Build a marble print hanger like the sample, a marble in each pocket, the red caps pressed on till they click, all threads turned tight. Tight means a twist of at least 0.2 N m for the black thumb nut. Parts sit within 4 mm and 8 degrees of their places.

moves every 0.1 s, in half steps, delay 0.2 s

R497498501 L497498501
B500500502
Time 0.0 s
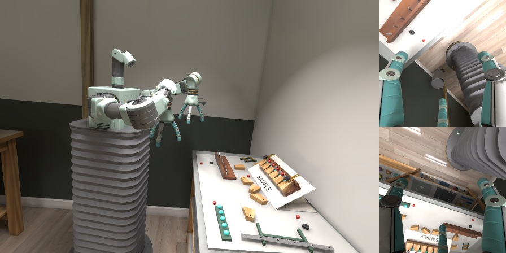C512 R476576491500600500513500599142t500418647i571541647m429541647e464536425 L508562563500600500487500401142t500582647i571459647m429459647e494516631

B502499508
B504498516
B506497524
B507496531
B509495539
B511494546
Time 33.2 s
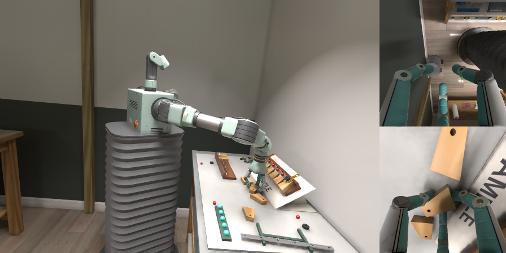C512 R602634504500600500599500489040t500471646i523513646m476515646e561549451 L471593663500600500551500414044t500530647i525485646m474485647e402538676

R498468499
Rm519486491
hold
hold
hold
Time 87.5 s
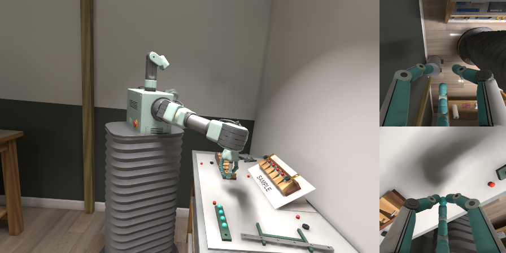C512 R563619504500600500410500456014t500486647i514507647m487507646e550552435 L471593663500600500551500414044t500530647i525485646m474485647e402538676

R526498662501488498500
R524500651501488498500
R521504633501490498500
R515512598i490494495m507495496
R510518566500496500500t500508497m508495496
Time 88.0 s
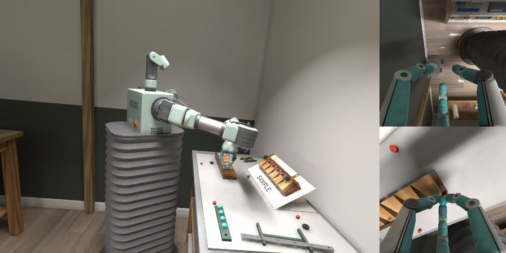C512 R569619537500600500415500448014t500486647i514507647m487507646e567557467 L471594664500600500551500414044t500530647i525485646m474485647e402538676

R504518534
R501512513i490493495
hold
hold
hold
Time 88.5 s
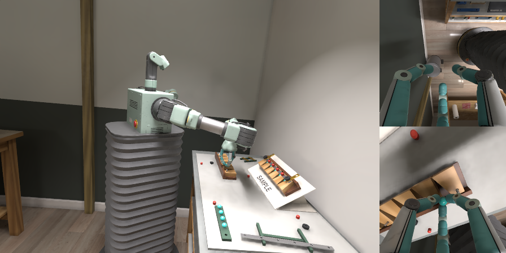C512 R570622546500600499416499446013t500486647i513508647m487507646e569560476 L471594664500600500551500414044t500530647i525485646m474485647e402538676

hold
hold
R498498496
R499498494
hold
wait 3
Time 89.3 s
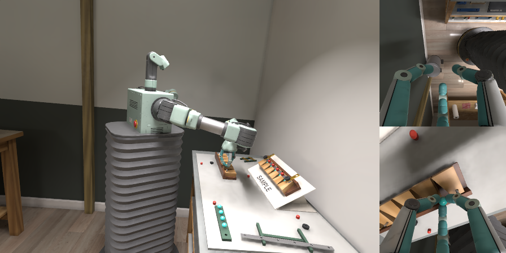C512 R570623545500600499416500446013t500486647i513508647m487507646e569560475 L471594664500600500551500414044t500530647i525485646m474485647e402538676

hold
hold
R503508495
R504516493
R504522493503500499500
R503518495
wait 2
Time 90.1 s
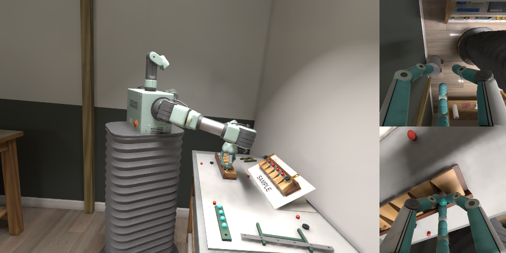C512 R571625545500600500416500446013t500486647i513508647m487507646e568561475 L471594664500600500551500414044t500530647i525485646m474485647e402538676

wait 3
Rt500504498i495496497m504498498
Rt500501500i499500500m501500500
Rt500498500i501501500m499501500
Rt500497500i502501500m498501500
Rt500496500i503502500m497502500
Rt500497500i503501500m497502500
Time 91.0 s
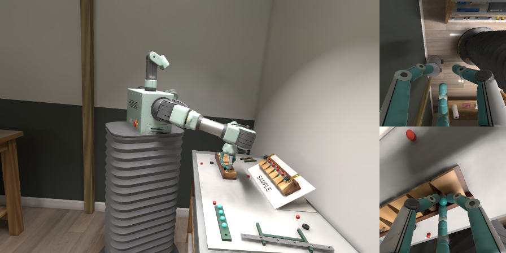C512 R571627545500600501416500446017t500484647i515509647m486508647e568562474 L471594664500600500551500414044t500530647i525485646m474485647e402538676

Rt500497500i502501500m498501500
Rt500499499
Ri500500499
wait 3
R495472485
R492450464
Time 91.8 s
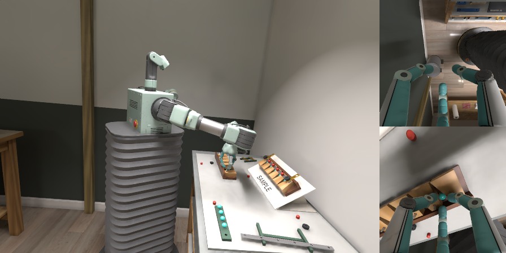C512 R571626545500600501416500446023t500480646i517510646m483510646e568562474 L471594664500600500551500414044t500530647i525485646m474485647e402538676

R484446421
R474464381500502500500t500498500i502501500m498501500
R469482353
R466492342499502502500
R467496341499502502500
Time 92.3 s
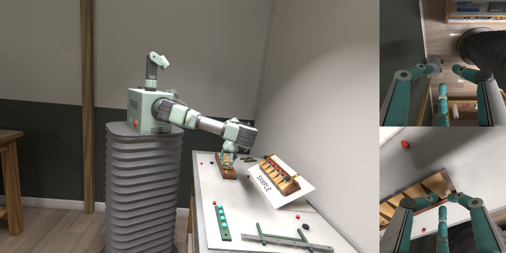C512 R569620535501600501416501446023t500480646i517510646m483510646e566557463 L471594664500600500551500414044t500530647i525485646m474485647e402538676

R467498341
R466498342500502500500
R466498342498502499500
R464496341498504499500
R464496341
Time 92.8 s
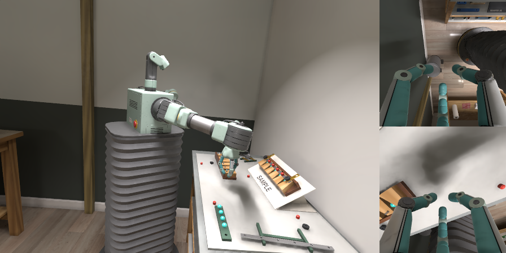C512 R563619501500600501415500448027t500478646i519511646m481511647e548551433 L471593663500600500551500414044t500530647i525485646m474485647e402538676

R467496341
R466498342499502502500e365440432
R466498342e365446444
R466498342500504500500
R467498345
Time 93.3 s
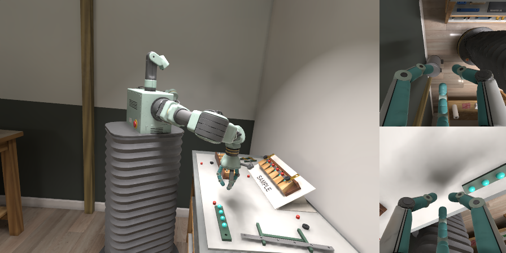C512 R556619468500600500414500449027t500478646i519511646m481511647e520539412 L471593663500600500551500414044t500530647i525485646m474485647e402538676

R467498348
R470500359498502499500
R474504378e432482494
R480512409
R486518436499502502500
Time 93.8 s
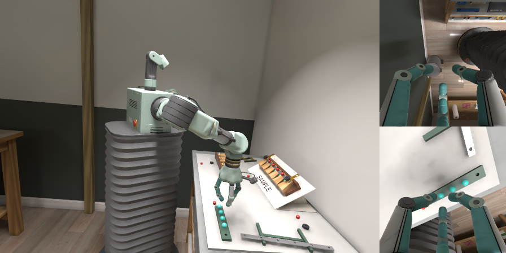C512 R550619436500600500413500451027t500478646i519511646m481511647e495529405 L471593663500600500551500414044t500530647i525485646m474485647e402538676

R491516466
R495510485
hold
R498500499
hold
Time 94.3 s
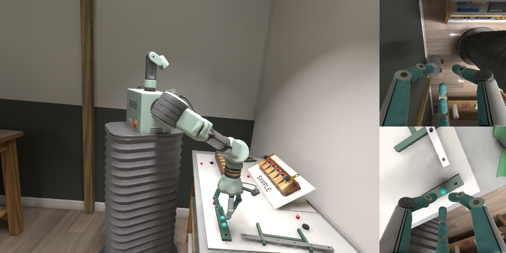C512 R547622423499600500412499452027t500478646i519511646m481511647e489528404 L471593663500600500551500414044t500530647i525485646m474485647e402538676

hold
hold
hold
R499498502
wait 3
R496526500501500498500
R496554500
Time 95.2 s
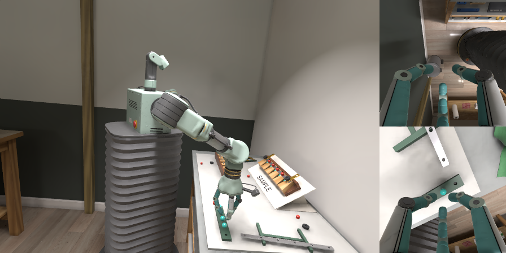C512 R547622423499600500412499452027t500478646i519511646m481511647e490528404 L471593663500600500551500414044t500530647i525485646m474485647e402538676

R496566500
R497556501t500504500i497498500m504498500
R497534501t500505500i496498500
Ri496498500m504498500
Rt500505500i496498500m504498500
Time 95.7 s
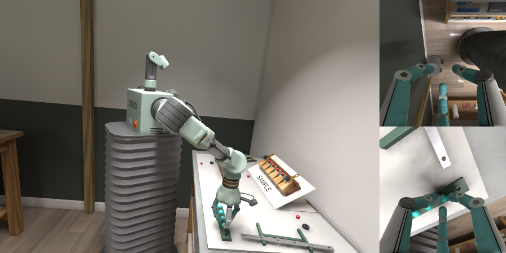C512 R547633423500600500412500452024t500480646i518510646m483510647e493532404 L471593663500600500551500414044t500530647i525485646m474485647e402538676

Rt500505500i496498500m504498500
Ri498499500m504497500
Rt500501499i498499499m502499499
Rt500504497i493496496m506497496
Rt500506497i491495495m508495495
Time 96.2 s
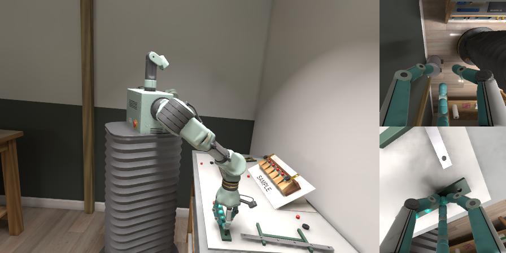C512 R547634423500600500412500452015t500485647i515509647m487508647e494533404 L471593663500600500551500414044t500530647i525485646m474485647e402538676

hold
R498496499t500505498
R498488499m507496497e494502498
R498478499e485498497
R497466501
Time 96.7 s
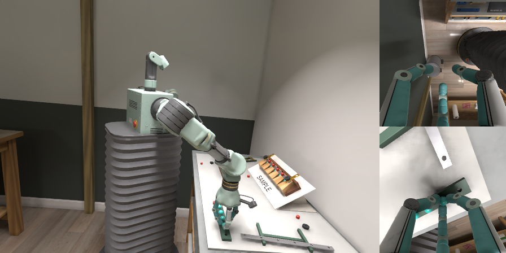C512 R547634423500600500412500452014t500486646i514508646m487507646e494533404 L471593663500600500551500414044t500530647i525485646m474485647e402538676

R497462501
R496470500
hold
R498492499
hold
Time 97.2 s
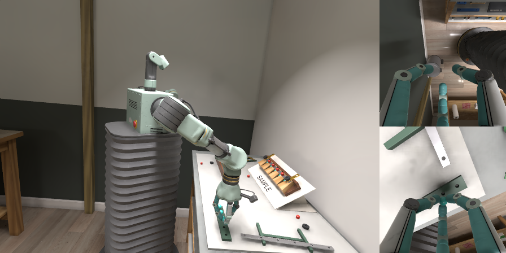C512 R547628423500600500412500452014t500486646i514508646m487507647e491531404 L471593663500600500551500414044t500530647i525485646m474485647e402538676

hold
hold
R500472522
R507448548
R513442590
R521454623498502499500
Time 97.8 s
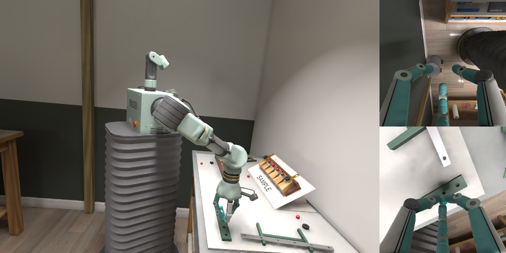C512 R547626424500600500412500452014t500486646i514508646m487507647e490530404 L471593663500600500551500414044t500530647i525485646m474485647e402538676

R524474647e583530511
R527488653500502500500
R528496656i493495497m508497496
R528498656502502501500
R525498657500504500500
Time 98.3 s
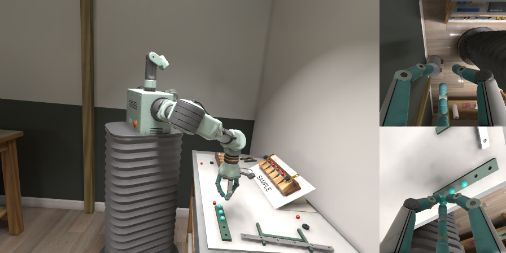C512 R552619451500600499412500453014t500486646i514508646m487507647e502532406 L471594664500600500551500414044t500530647i525485646m474485647e402539676

R525498657
R527498658501504498500
R527498658
R527498658e635550616
R527496658e626546629
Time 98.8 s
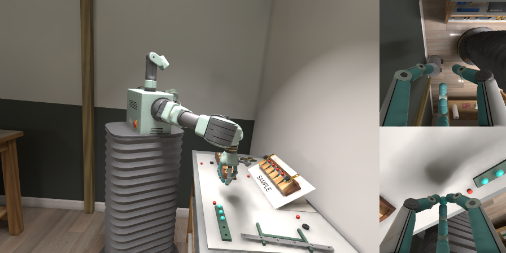C512 R558619484500600499411500455014t500486646i514508647m488508646e531544418 L471593663500600500551500414044t500530647i525485646m474485647e402539676

R528496656500502500500e616538641
R528498656e603534647
R525498657i492496496m506496497
R525498657501502498500
R526498655
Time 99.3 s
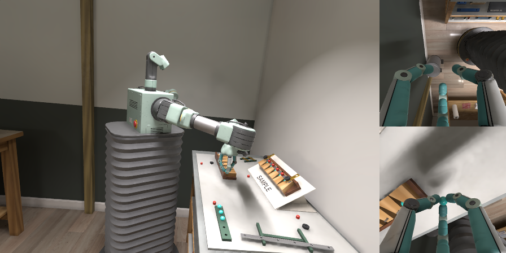C512 R564619518500600499410500456014t500486646i514507647m488508646e557554445 L471594664500600500551500414044t500530647i525485646m474485647e402538676

R527498651501504498500
R524500637
R520504620
R515512588
R508518558
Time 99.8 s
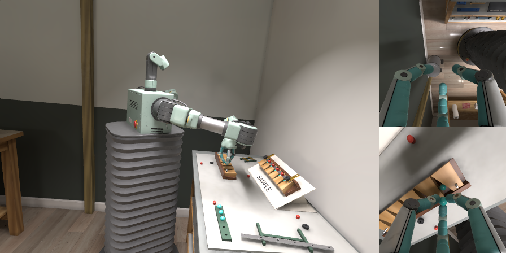C512 R570619549500600499409500458014t500486646i514508647m487507646e569558477 L471594664500600500551500414044t500530647i525485646m474485647e402538676

R504518527
R501512510
hold
hold
R499498497
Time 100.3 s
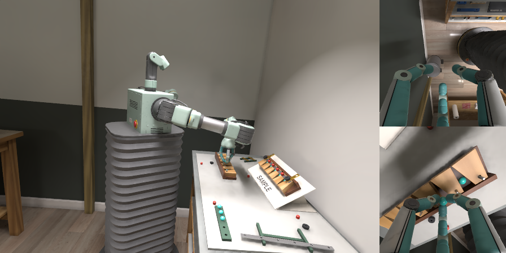C512 R571622560501600499409500458014t500486646i514508647m487507646e571560489 L471594664500600500551500414044t500530647i525485646m474485647e402538676

hold
hold
hold
hold
R499498494
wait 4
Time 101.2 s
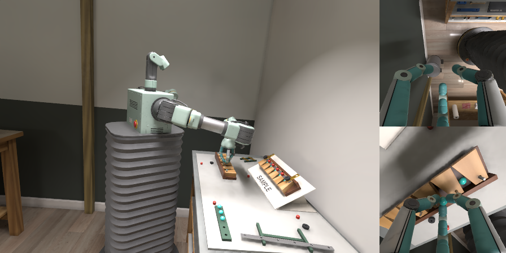C512 R571623559501600500409501458014t500486646i514508647m487507646e571561489 L471594664500600500551500414044t500530647i525485646m474485647e402538676

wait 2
R498506496
R495516497501500503500
R495522497
R498518496
R499510497
hold
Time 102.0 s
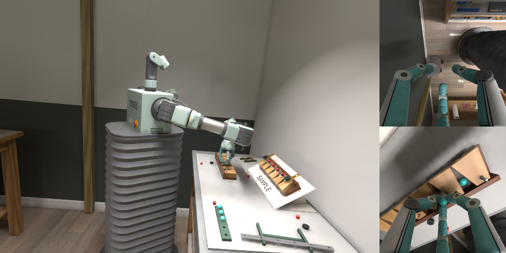C512 R571625559500600500409500458014t500486646i514508647m487507646e570562489 L471594664500600500551500414044t500530647i525485646m474485647e402538676

hold
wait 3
R498498499
Ri492497496m506496497
hold
hold
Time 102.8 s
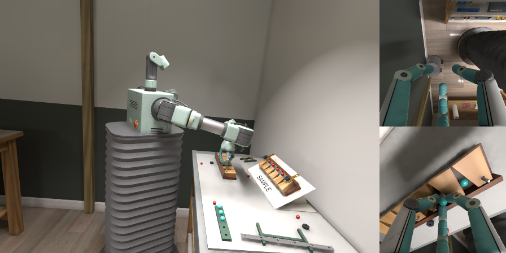C512 R571626559500600500409500458014t500486646i514508647m487507646e570563489 L471594664500600500551500414044t500530647i525485646m474485647e402538676

Rt500504498i494497497m505497497
Rt500501499i498499499m502499499
Rt500499500i501500500m500501500
Rt500498500i502501500m498501500
Rt500497500i503502500m497502500
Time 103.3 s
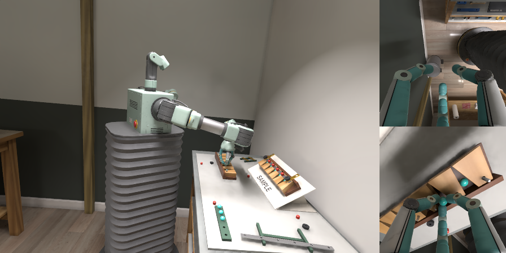C512 R571627559500600500409500458015t500485646i514508646m486507647e570563489 L471594664500600500551500414044t500530647i525485646m474485647e402538676

Rt500497500
Ri501501500
Rt500498500m499501500
hold
hold
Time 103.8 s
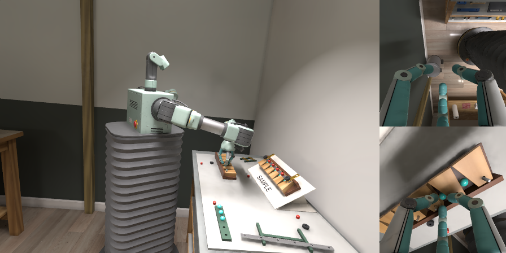C512 R571627559500600500409500458022t500481646i517510646m483509647e570563489 L471594664500600500551500414044t500530647i525485646m474485647e402538676

hold
R496472481
R493448460
R485446416
R475464377500498500500t500498500i502501500m498501500
R468484346
R466492335
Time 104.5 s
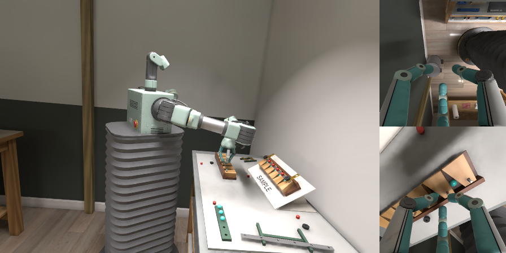C512 R569620552500600500409500458023t500480646i517510646m483510647e570559483 L471594664500600500551500414044t500530647i525485646m474485647e402538676

R466496335500498500500i501500500
R466498335
R467498338500498500500
R467498338500498500500
R467498338499496502500
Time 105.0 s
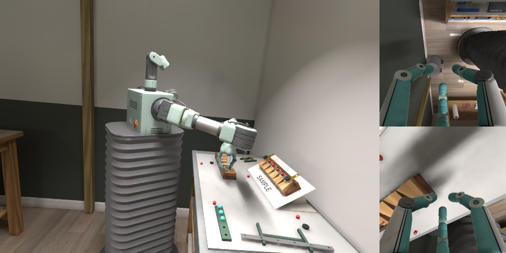C512 R562619514500600500410500456027t500478646i519511646m481511647e557554444 L471593663500600500551500414044t500530647i525485646m474485647e402538676

R466498335
R466498335
R466498335500498500500
R465498337
R465498337
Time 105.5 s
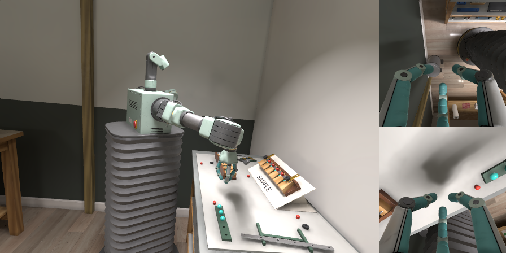C512 R556619480500600500411500454027t500478646i519511646m481511647e529543417 L471593663500600500551500414044t500530647i525485646m474485647e402538676

R467498338498498499500e361442450
R469498342
R470502355500496500500
R473506373
R478512402
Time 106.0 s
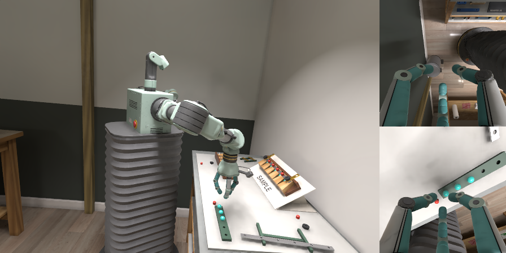C512 R550619450500600500412500453027t500478646i519511646m481511647e505533407 L471593663500600500551500414044t500530647i525485646m474485647e402538676

R484518433
R491516463498500499500
R496512483
hold
hold
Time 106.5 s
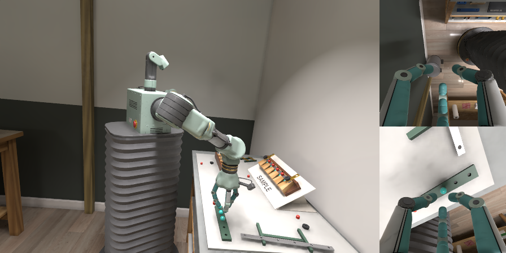C512 R547622433500600501412500452027t500478646i519511646m481511647e493528405 L471593663500600500551500414044t500530647i525485646m474485647e402538676

hold
hold
hold
R497498501
R498498503
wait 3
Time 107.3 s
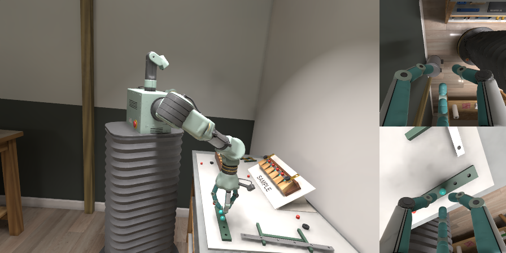C512 R547623433500600500412500452027t500478646i519511646m481511647e493528405 L471593663500600500551500414044t500530647i525485646m474485647e402538676

R497524501e508516498
R497550501
R498562499
R498554499t500504500i497498500m504498500
R498532499i496498500
Rt500504500i496498500m504498500
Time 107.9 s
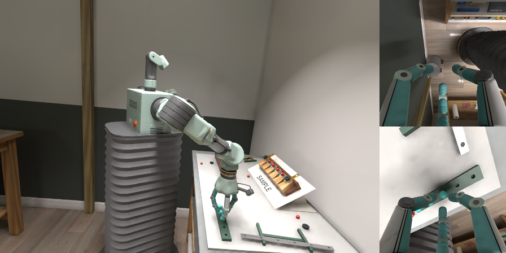C512 R547629433500600500412500452027t500478646i519511646m481511647e495531405 L471593663500600500551500414044t500530647i525485646m474485647e402538676

R498502499t500504500i496498500m505497500
Rt500504500i496497500m505497500
Rt500504500i500499500m505497500
Rt500501500i498499499m501499499
Rt500503498i494497497m505497497
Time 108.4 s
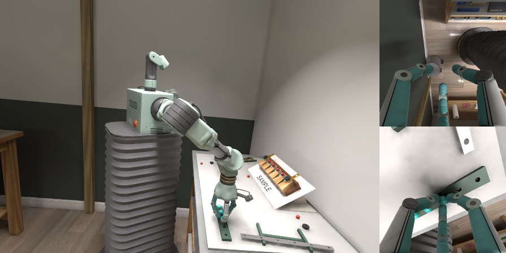C512 R547634433500600500412500452015t500484647i514508647m487507647e498533405 L471593663500600500551500414044t500530647i525485646m474485647e402538676

Rt500506497i490495495m508495495
hold
R497496501i492495496m508496496
R497488501
R498478499
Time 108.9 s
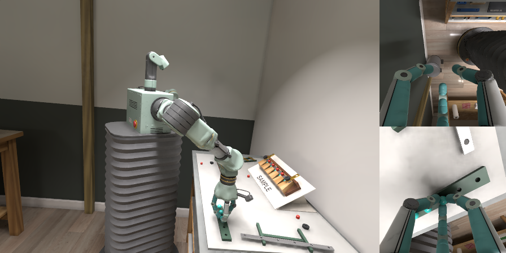C512 R547634433500600500412500452013t500485646i513508646m488507646e498533405 L471593663500600500551500414044t500530647i525485646m474485647e402538676

R498466499
R498460499
R497468501
hold
hold
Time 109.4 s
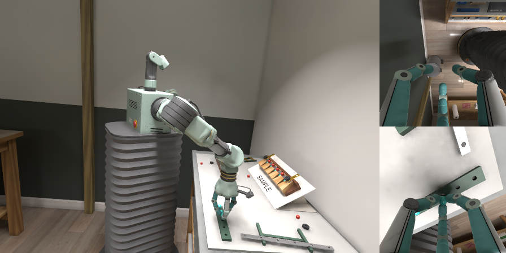C512 R547629433500600500412500452013t500485646i513508646m488507646e496531405 L471593663500600500551500414044t500530647i525485646m474485647e402538676

hold
hold
R503472521
R506448549500502500500e511498502
R514442592e534508506
R520454627500504500500e572526511
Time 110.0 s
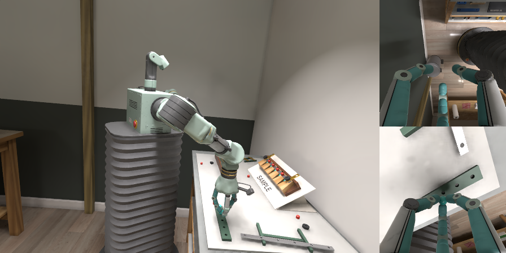C512 R547627434500600500412500452013t500485646i513508646m488507646e495530405 L471593663500600500551500414044t500530647i525485646m474485647e402538676

R522476650e606540521
R526486659500504500500e630552534
R527496660500504500500
R527498660500506500500
R524498661
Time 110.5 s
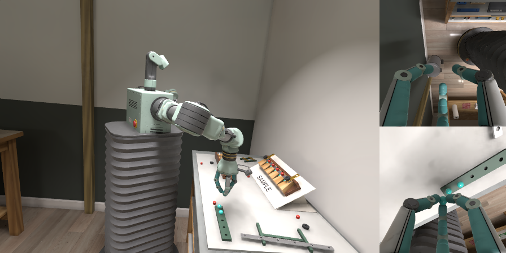C512 R552619462500600500411500454013t500485646i513508646m488507646e516537410 L471594664500600500551500414044t500530647i525485646m474485647e402538676

R523498663502504501500
R523498663503504499500
R526498662501506498500
R526498662
R526496662500504500500
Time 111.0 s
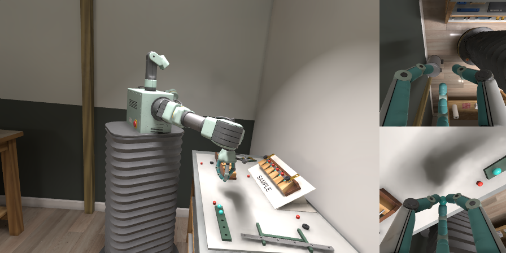C512 R557619493500600500410500457013t500485646i513508646m488507646e541548425 L471593663500600500551500414044t500530647i525485646m474485647e402538676

R524496661500504500500
R524496661
R524498661501504498500e565516661
R524498661501504498500
R526498659503506499500
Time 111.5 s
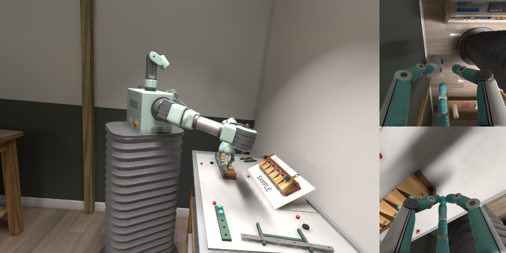C512 R563619527500600499408499460013t500485646i513508646m488507646e563558457 L471594664500600500551500414044t500530647i525485646m474485647e402538676

R525498657
R523500641500504500500t500507496i492494495m509496495
R520504625501504498500t500508496i490493495m510495495
R513512590m511495494
R509518560
